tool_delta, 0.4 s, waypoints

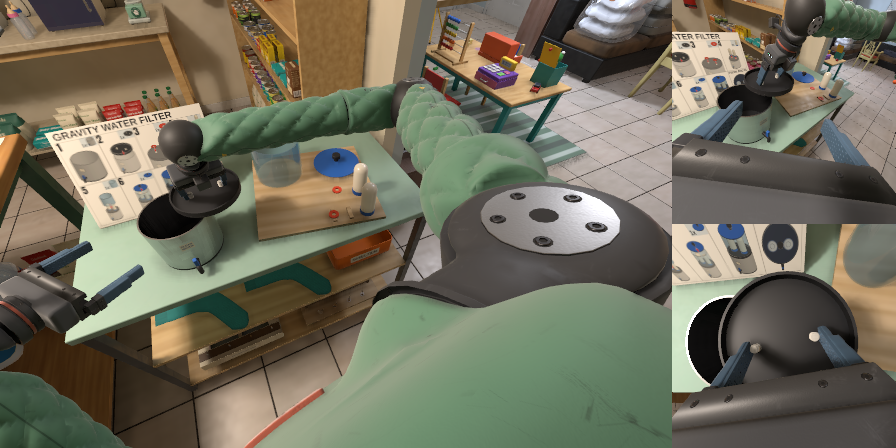R -348 530 553, -22 91 34, 84 0 54, 91. L -404 438 269, 34 29 89, 92 7 -38, 110. Base. Camera 732, 0 78 63, 100 0 0

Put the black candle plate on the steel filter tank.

R503433506500496500490 L500500500 B500500500
